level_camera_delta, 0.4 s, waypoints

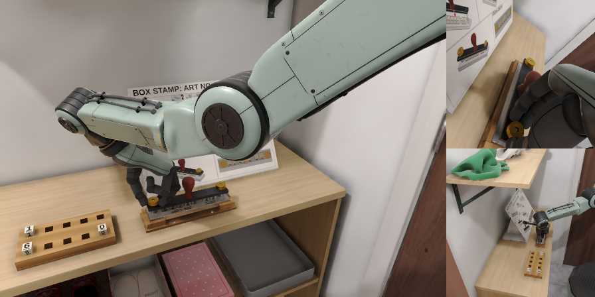R -153 441 610, -2 100 -1, 96 2 29, 22, tips 18 34 149, 31 75 150, 9 74 150, -13 50 71. Camera 508, 1 45 89, 100 -3 0

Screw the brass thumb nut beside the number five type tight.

R500500500500450500507t500497500i500504500m500504500r500500501
